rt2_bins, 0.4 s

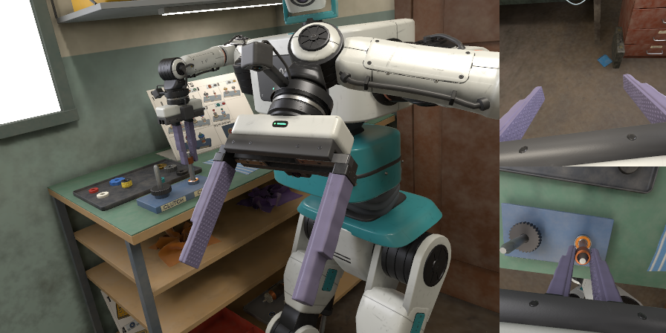R 185 -430 100, 1 0 -100, -99 -10 -1, 23. L 511 319 210, 69 20 -69, 29 -96 0, 128. Base. Camera 687 615 429, -53 -78 -31, -79 59 -14

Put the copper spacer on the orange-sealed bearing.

0 128 128 120 128 128 128 219 128 128 128 128 128 128 0 128 128 128
